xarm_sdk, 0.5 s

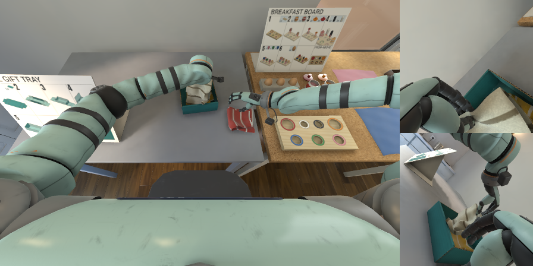R 459 -160 922, 20 36 -91, 46 79 41, 47, tips 13 9 105, 18 69 106, 3 69 106. L 590 0 944, 17 2 -98, -98 -11 -17, 0, tips 10 -38 101, 17 -48 105, 5 -51 106. Base. Head 0 60. Camera 96 -1 1403, 43 0 -90, 0 -100 0
right.set_servo_cartesian([458.7, -160.1, 922.0, 155.8, -0.3, 149.6])
right.set_gripper_position(501)
right.move_thumb(12.7, 9.1, 104.7)
right.move_index(17.9, 69.2, 105.8)
right.move_middle(3.4, 69.0, 105.7)
left.set_servo_cartesian([589.7, 0.0, 944.1, -170.1, 0.2, -83.5])
left.set_gripper_position(0)
left.move_thumb(9.6, -37.6, 101.0)
left.move_index(16.6, -47.9, 104.7)
left.move_middle(4.7, -51.2, 105.7)
base.move(0.0, 0.0, 0.0)
head.move(0.0, 60.3)

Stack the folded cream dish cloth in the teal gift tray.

right.set_servo_cartesian([458.8, -160.2, 921.9, 155.8, -0.4, 149.6])
right.move_index(17.9, 69.4, 105.8)
right.move_middle(3.5, 69.2, 105.7)
left.set_servo_cartesian([604.5, -2.5, 945.0, -170.0, -0.2, -75.5])
left.move_thumb(16.3, -58.8, 89.7)
left.move_index(16.0, -29.6, 95.4)
left.move_middle(4.3, -38.0, 99.3)
base.move(0.2, 0.0, 0.0)
